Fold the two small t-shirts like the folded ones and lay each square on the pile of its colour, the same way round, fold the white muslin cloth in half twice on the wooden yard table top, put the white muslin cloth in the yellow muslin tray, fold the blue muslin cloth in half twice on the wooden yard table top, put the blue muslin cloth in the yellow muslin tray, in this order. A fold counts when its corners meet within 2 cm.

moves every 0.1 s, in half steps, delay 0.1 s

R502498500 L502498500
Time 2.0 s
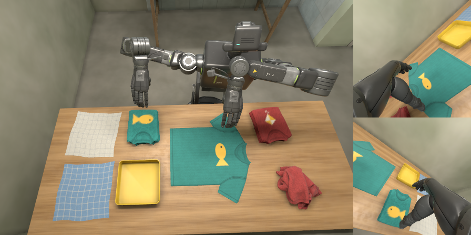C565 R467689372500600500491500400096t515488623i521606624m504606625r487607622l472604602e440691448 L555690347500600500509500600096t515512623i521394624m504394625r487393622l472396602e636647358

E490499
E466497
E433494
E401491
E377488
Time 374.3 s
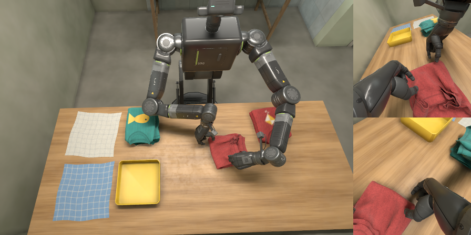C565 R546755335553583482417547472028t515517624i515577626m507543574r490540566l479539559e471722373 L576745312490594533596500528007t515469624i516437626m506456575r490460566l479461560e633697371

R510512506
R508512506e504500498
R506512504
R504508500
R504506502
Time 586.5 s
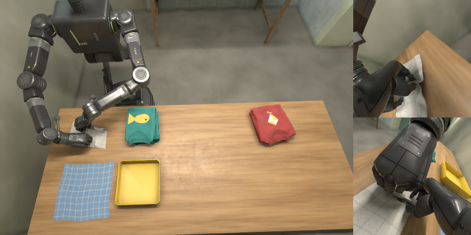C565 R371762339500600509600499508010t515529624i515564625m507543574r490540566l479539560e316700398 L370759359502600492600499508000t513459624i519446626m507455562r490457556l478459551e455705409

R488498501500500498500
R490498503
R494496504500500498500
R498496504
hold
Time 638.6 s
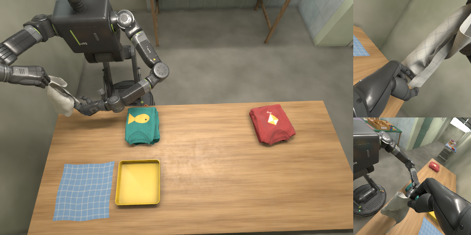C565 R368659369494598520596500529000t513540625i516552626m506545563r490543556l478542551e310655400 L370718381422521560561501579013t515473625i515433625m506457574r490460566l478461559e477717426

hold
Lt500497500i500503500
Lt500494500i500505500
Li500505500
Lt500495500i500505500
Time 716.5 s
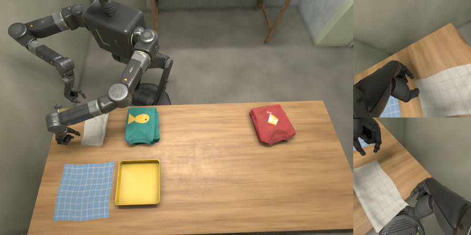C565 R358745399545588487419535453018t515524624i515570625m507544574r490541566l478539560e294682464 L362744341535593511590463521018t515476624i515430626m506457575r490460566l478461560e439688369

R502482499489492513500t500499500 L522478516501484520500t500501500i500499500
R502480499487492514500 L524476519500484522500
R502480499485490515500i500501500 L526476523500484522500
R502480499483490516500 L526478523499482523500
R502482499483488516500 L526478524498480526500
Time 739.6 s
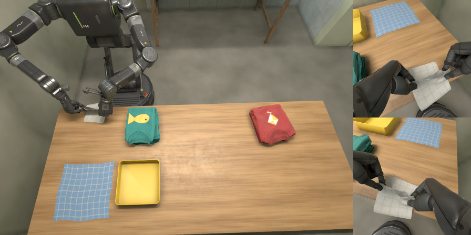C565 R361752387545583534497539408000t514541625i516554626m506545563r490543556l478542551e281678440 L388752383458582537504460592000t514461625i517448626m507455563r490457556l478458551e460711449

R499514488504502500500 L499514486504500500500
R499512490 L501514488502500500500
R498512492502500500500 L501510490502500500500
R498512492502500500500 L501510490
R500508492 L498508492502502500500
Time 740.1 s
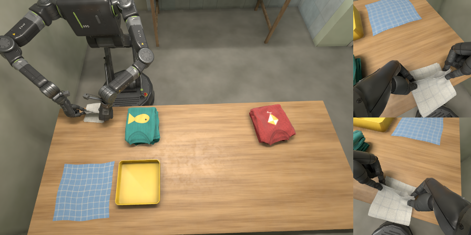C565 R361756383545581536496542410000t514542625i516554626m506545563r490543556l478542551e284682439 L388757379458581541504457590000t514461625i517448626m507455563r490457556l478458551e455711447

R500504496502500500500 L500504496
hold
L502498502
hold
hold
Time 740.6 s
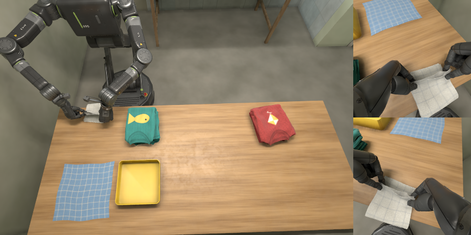C565 R361758382546581537496544410000t514542625i516554626m506545563r490543556l478542551e285683439 L388758378458581542505456590000t514461625i517448626m507455563r490457556l478458551e453711446

L500498502
R502498504
hold
hold
R500496502
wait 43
R500500500 L500498500
R500502498 L498500496
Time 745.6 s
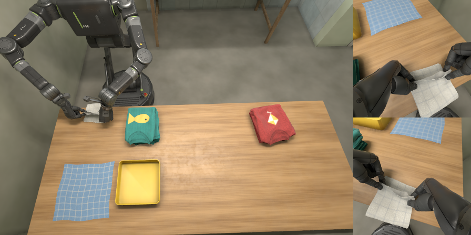C565 R361758382546581537496544410000t514541625i516554626m506545563r490543556l478542551e285683439 L388758378458581542505456590000t514461625i517448626m507455563r490457556l478458551e453711447

R498504498 L496500492
R496504496 L497500490
R496506494 L497500488
R496506494 L497502488
R498504496 L496502492
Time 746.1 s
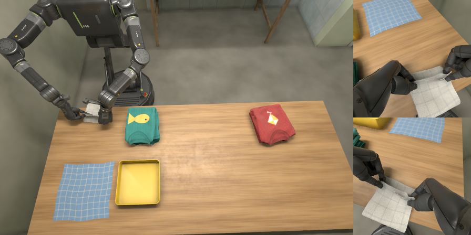C565 R360760381546581537496544410000t514541625i516554626m506545563r490543556l478542551e285684438 L387759375458581542505456590000t514461625i517448626m507455563r490457556l478458551e450710445

R498502498 L498500496
L500498498
R500500502
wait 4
L502496504
hold
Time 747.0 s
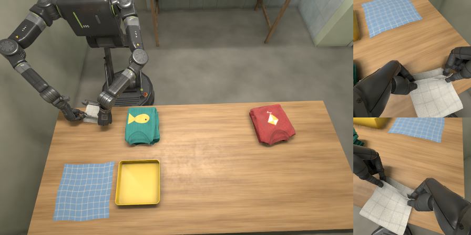C565 R360761380546581537496544410000t514541625i516554626m506545563r490543556l478542551e286685438 L387759373458581542505456590000t514461625i517448626m507455563r490457556l478458551e447710444

hold
L502498502
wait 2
Rt503521491i504477490m500500501r500500501 L502496502t502478491i503521491m500500501r500500501
R502496504t502512495i503486495m500499505r500499502l500500502 L502496504t502486495i502512495m500501505r500501502l501502502
R502494506t501498499i500500499m500499509r500499505l501498504 L502494506t501500498i499499499m500501509r500501505l500501505
R500494508t500499499m500501507r500498505l501497507e500490500 L502494506t500500499m500499508r500502505l500502505
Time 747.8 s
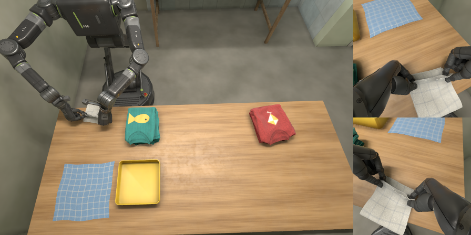C565 R360760380546581537496544410000t515540625i518554626m506544566r490543557l478542552e286685438 L387759374458581542505456590000t515460625i518447626m507456566r490457557l479460552e448710445

R500494508t500494499i497506499m500500506r500499504 L502494508t500506499i498493499m500500506r500501504
R502494508t500497499i498503499l500499504 L502492508t501504500i499495500m500500504l500500502
R502494508t500493500i498507500r500500502 L502494508t501508500i499491500r500500502l501500502
R500494506t500497500i499503500r500500502 L500494506t500503500i499496500r500500502
R500494504t500493500i499507500m500500501r500500502 L500494506t500506500i500494500r500500502l501500502
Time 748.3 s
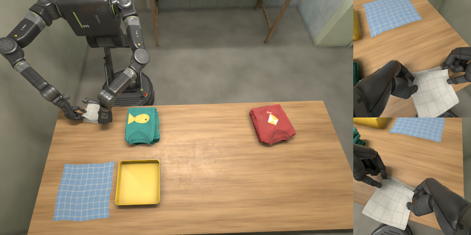C565 R360760382546581537496544410003t515534624i516560625m506544574r490541563l479539559e285683439 L387758375458581542505456590005t515467624i515439625m507456575r490459563l478461558e450710445

R500496504t500495500r500500502 Li500496500r500500502
R502496504
Rr500499501 Lr500501501l500500501
Rr500499501 Lr500501501
hold
R500498502i500501500
R498498498 L502496500
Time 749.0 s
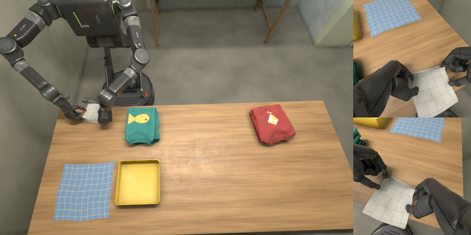C565 R360759382546581537496544410011t515528624i515565625m506544575r490540566l479539559e285683439 L387757375458581542505456590011t515472624i515435625m507456575r490460566l479461560e450710445

R498496494t500499500i500502500 L502496496t500501500i500499500
R499494490 L504494492
R497494486t501498500i500502500 L505494488t500502500i500498500
R495492484 L505492486
R493490482t500498500i500502500 L505488486t500502500i499498500
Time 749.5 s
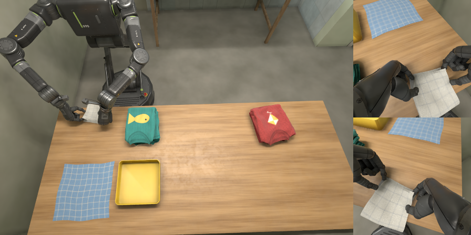C565 R359759379546581537496544410014t515527624i515567625m506544575r490540566l479539559e286684438 L388757373458581542505456590014t515473624i516433625m507456575r490460566l479461560e448709445

R493486482 L507484486
R495482482t500498500i500502500 L505482486t500502500i500498500
R497478484 L505480488
R497476488t500498500 L505476490t500502500i500498500
R497472490 L504474492
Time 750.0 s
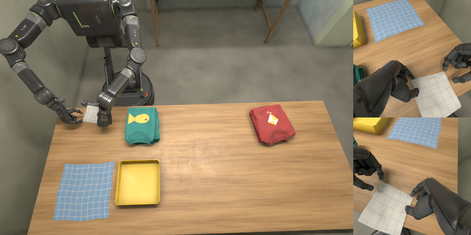C565 R357755374546581537496544410017t515525624i515569625m506544575r490540566l479539559e287684438 L389753369458581542505456590017t515475624i515431625m507456575r490460566l479461560e445706443

R498472494 L502472494
R500474496 L502476496
R500478498i500501500 L502480498
R500482500 L502484500
R500486500 L502486502
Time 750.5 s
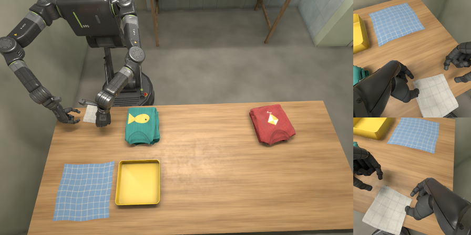C565 R357749372546581537496544410018t515524624i515570625m506544575r490540566l479539559e287681438 L389747367458581542505456590019t515476624i515430625m507456575r490460566l479461560e444702441

R500490500 L502490502
R500494502
hold
hold
R501494510494500500500 L501494512494498500500
R505488518488500501500t500499500e482480507 L501490522488498499500t500501500e545514514
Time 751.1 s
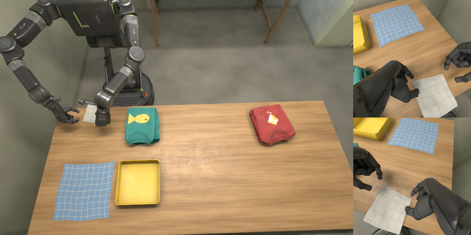C565 R357748372546581537496544410019t515523624i515570625m506544575r490540566l479539559e287681438 L390746367458581542505456590019t515476624i515430625m507456575r490460566l479461560e444701441

R507484524484500501500e477474509 L502486528484498501500e555516519
R507484526484498501500i499501500e477478511 L502486530484500501500i500499500
R505486526482498501500e475484513 L502488530484498501500
R505486526480498501500t500499500i500501500e477482513 L500488530482498501500t500501500i500499500
R506486528480498499500e479478513 L500488534480498501500
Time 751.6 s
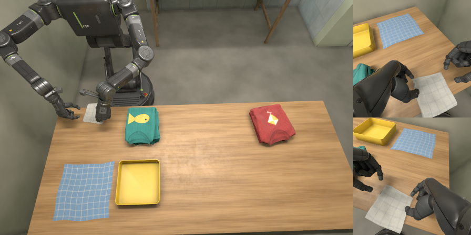C565 R358745377544586526496531405020t515523624i515571625m506544575r490540566l479539559e281675441 L390744373458586530503469595020t515477624i515429625m507456575r490460566l479461560e457706446

R506486532478498499500i500501500e479484513 L500486538476498501500i500499500
R506490536476498501500 L500490542474498501500
R506492538472498500500t501499500i500501500 L500492542474498501500t501501500i500499500
R504496540470496500500t500499500 L500498546472498501500
R504498544468496500500t500498500i500502500 L499500548468498500500t500502500i500499500
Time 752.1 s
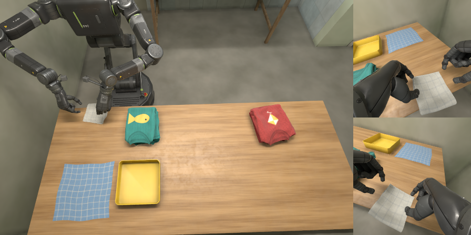C565 R359742385544590508498510400021t515522624i515572625m506544575r490540566l479539559e274672445 L390741382457590509501490600021t515478624i515428625m507456575r490460566l479461560e470710454

R504502544466496500500i500501500 L497504552466498500500i500499500
R506504546464496500500t500498500i500502500 L497506554466496500500t500502500i500498500
R504508546464496498500i500501500e477550519 L497510554466496500500
R503510548462496498500i500501500 L497512554464496500500
R502512546462496498500 L497514552462498500500i500499500e515546555
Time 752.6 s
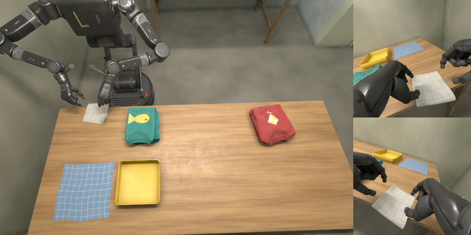C565 R360743395544588482501479402024t515520624i515574625m506544575r490540566l479539559e266683450 L390743394457588480498521598024t515480624i515426625m507456575r490460566l479461560e478720466

R502514542462496500500t500498500i500501500 L497514548462498500500t500502500i500499500e511546557
R502516536462498500500 L500518542464498498500e505546558
R502518532464500498500i500502500 L498520536464498498500i500499500e499546560
R502522528466500498500 L498524532464500498500
R503526526466500498500t500499500 L499526528466500498500t500501500i500498500
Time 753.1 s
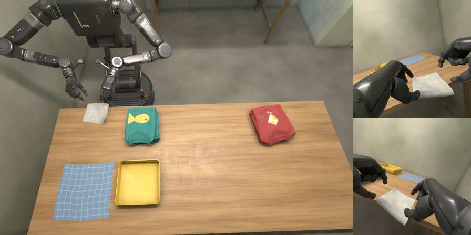C565 R361747405545577454503448415027t515518624i515575625m506544575r490540566l479539559e264698455 L389747405458577451497552585027t515482624i515425625m507456575r490460566l479461560e481732481

R503530524468500498500 L499530526468500498500i500499500
R503530520470500498500t500499500i500501500 L499530522470500498500t500501500i500499500
R501530518472500499500 L499530520472500499500
R501530516474500499500e516536505 L499530516474500499500t500501500i500499500
R501528512478498499500 L497528514478500499500
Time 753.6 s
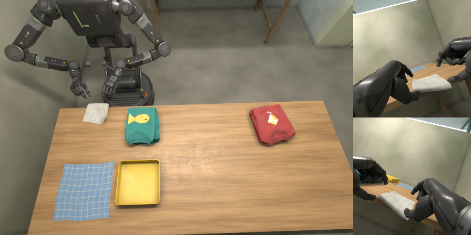C565 R361754410546560435502426433029t515517624i515577625m506544575r490540566l479539559e266712459 L389754410459561432498574567028t515483624i515423625m507456575r490460566l479461560e478742497

R501526510480500499500t501499500i500501500 L499526510480500499500t500501500e487514521
R502526508482500499500 L500524508482500499500e489510513
R502524508484500499500t500499500 L500524508482500501500t500501500i500499500
R502522506484500501500 L500522508484500501500
R500520506486500499500 L500520508486500499500
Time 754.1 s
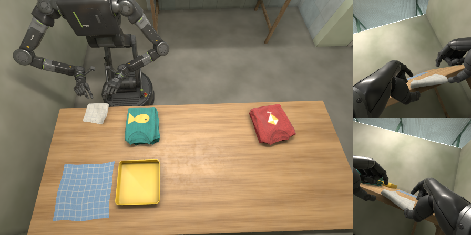C565 R362760412547547425502415447030t515516624i515578625m506544575r490540566l479539559e271720460 L388760413459548422498585553030t515484624i515422625m507456575r490460566l479461560e474746503

R500512504492500500500 L500510504
L498502500496500500500
L500498500
hold
hold
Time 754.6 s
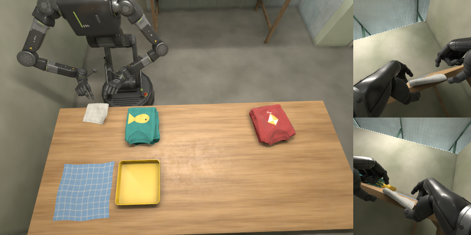C565 R362763413547542422502412453030t515516624i515578625m506544575r490540566l479539559e273723461 L388763414459542419498588547030t515484624i515422625m507456575r490460566l479461560e473747503

hold
L500500498
R500500498
hold
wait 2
R502504496498500500500t500498500i500501500 L500500494498500500500
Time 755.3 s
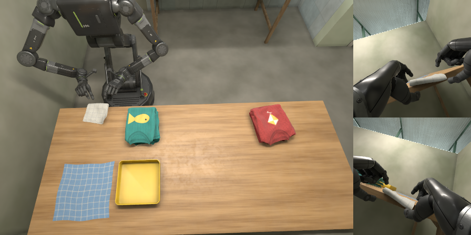C565 R362763413547542422502412453030t515516624i515578625m506544575r490540566l479539559e273723461 L388763414459542419498588547030t515484624i515422625m507456575r490460566l479461560e473747503

R503512490496500500500t500497500i500503500 L499502486496500500500t500501500i500499500
R503518480494500500500 L499506476494500500500
R505520474492500500500t500498500 L502506470494500500500
R506514466 L502504462
R504506460e517498485 L502502458498500500500
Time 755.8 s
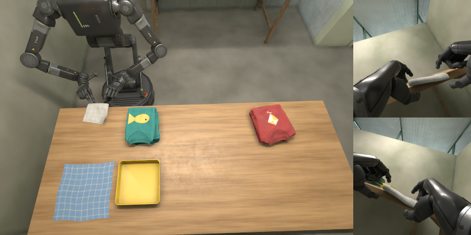C565 R362767408547538421502410457034t515513624i515581625m506544575r490540566l479539559e276725460 L388764408459539417498590543032t515485624i515421625m507456575r490460566l479461560e471748500

R502500460e513492483 L502498460
R500498464 L502496468t501499500i500501500
R501496472 L501494476
R501496482498500500500 L501494484
R500498492
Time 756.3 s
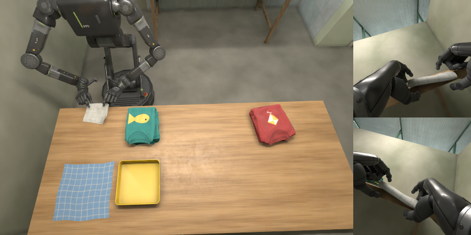C565 R363767399547538420502410457035t515513624i515581625m506544575r490540566l479539559e279724457 L388764399459538417498590543031t515485624i515422625m507456575r490460566l479461560e469748494

hold
hold
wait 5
R500496502 L500496500
R500492502t500501500i500499500
R500488502t500506500i500495500m500500498r500500499 L500492502t500495500i500505500m500501499l500500499
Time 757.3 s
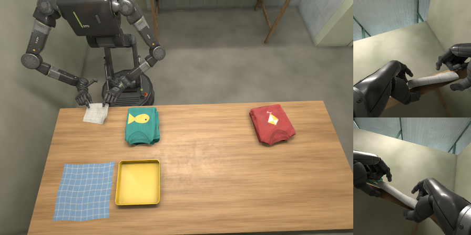C565 R363767398547538420502409458035t515513624i515581625m506544575r490540566l479539559e280724457 L389764398459538417498590543031t515484624i515422625m507456575r490460566l479461560e468747494

R500488502t500503500i500498500m500500499r499500500 L500492502t500498500i500502500l501500500
R500486500t500504500i500496500r499500500 L500490502t500497500i500503500
R500484500t501509499i501491499m500500498r500501498l500501498 L500490502t500491499i501509499m500500498r500500498l500500498
R500482502t500501500i500499500m500500501r501500500l500500501 L500488502t499500500i500501500m500500501r499500500l500501500
R500482502t500506499i500494499m500500499r500500499l501500499 L500488500t500495499i500506499m500500499r500500499l500500499
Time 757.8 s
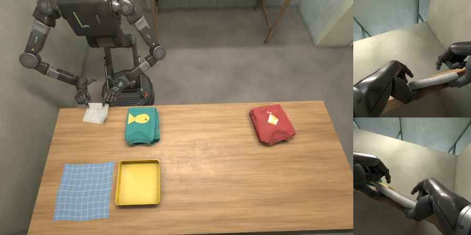C565 R363764398547538420501409458026t515519624i515575625m506544573r490540565l478539559e278723457 L388762399459538417498590543023t516480624i515427625m507457573r490460566l479461559e469747494

R500482502t499499501i499501501m500500502r500500501l501500501 L500486500t499501501i499499501m500500501r500500501l500500501
R500484502t500503500i500496500m500499500 L500488500t500497500i500504500
R502486502t500499501i500500501m500500501r500500501l500500501 L500490498t500501501i500500501
R502490502t500503500i500496500 L502494496t500498500i500503500
R500494502t501509498i501491498m500500498r500500498l500500498 L502496496t501492499i501508499m500500498r500500498l500500499
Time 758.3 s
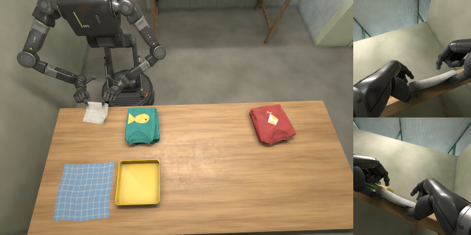C565 R363760398547538420502409458020t515522624i515571625m506543574r490540566l479539559e276721457 L388759398459538417498590543018t515477624i515431625m507457574r490460566l479461559e469747494

R500496502t500501500i500499500m500500501r500500501l500500501 L500498494t500498500i500502500m500500501r500500501l501500500
Rt500504499i500496499m499500500r500500499l501500500 L500498494i500498500r500500501
R500498502t499498501i499503501m500500501r500500501l500500501 L500498494r500500501l500500501
Rt500502500i500497500 L500500496i499498500
Rt501507499i501493499m500500498r500500498l500500498
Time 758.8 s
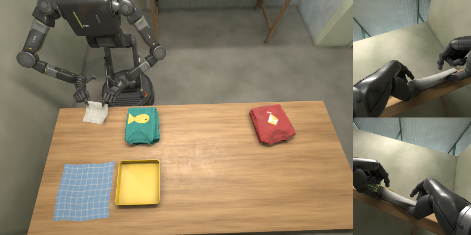C565 R363760399547538420502409458013t515527624i516566625m506543574r490540565l479539559e276721457 L389759397459538417498590543015t515474624i516432625m507457575r490460566l479461559e469747493

R500498502t500499500i500501500m500500501r500500501l501500500 L500498500
Rr500500501l500500501 L500498500
Rt499495501l500500501
hold
hold
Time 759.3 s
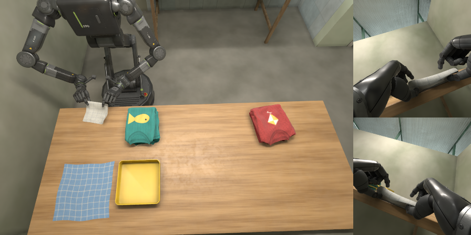C565 R363760399547538420502409458015t515525624i516568625m506543575r490540566l479539560e276721457 L389759396459538417498590543015t515475624i515432625m507457575r490460566l478461560e469747492

L500498502498500500500
R500498502496500500500e506498496 L500498502494500500500
R500500504490500499500t500501500 L500500502490500499500
R500500504482500499500t500505499i500497499m500500499r500500499 L500500504482500499500
R500502504476500499500t500502500i499499500r499500500 L500500506476500499500
R500502504470500498500t500504499i500497499r500500499 L500498506470500498500
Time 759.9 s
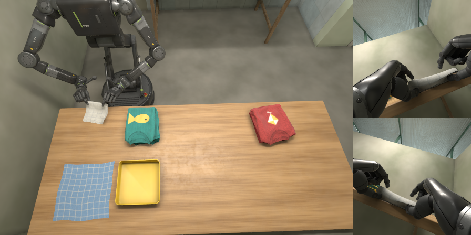C565 R363760399547532418501406465014t515526624i516567625m506543574r490540566l479539560e278722456 L389759396459532414499594535015t515475624i515432625m507457575r490460566l478461560e468747492

R502502506466500498500t500499501i500501501r500500501 L502498506466500498500
R502502506468500498500t500502500i500498500r501500500 L500500508468500498500
R502500504472500499500t501507499i501494499m500500498r500500498l500500498 L500500506472500499500
R500500504478500499500t500499500i499500500m500500501r499500500l501500500 L500500504480500501500
R500500502486500499500r500500501l500500501 L500500504486500501500
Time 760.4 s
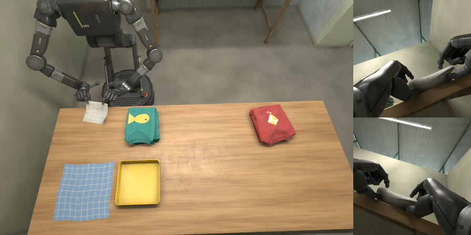C565 R363760400547508412500400491009t515530624i516564625m507543573r490540565l479539559e285728457 L389758398460508409500600509015t515475624i515432625m507457575r490460566l478461560e463747487

R500500502494500500500i499504501 L500498502492500500500
hold
hold
hold
R500500502t500503500i500498500 L500500502t500498500i500502500
R500502500t501508498i501492498m500500498r500500498l501500498 L500504502t500492499i501507499m500500498r500500499l501500499
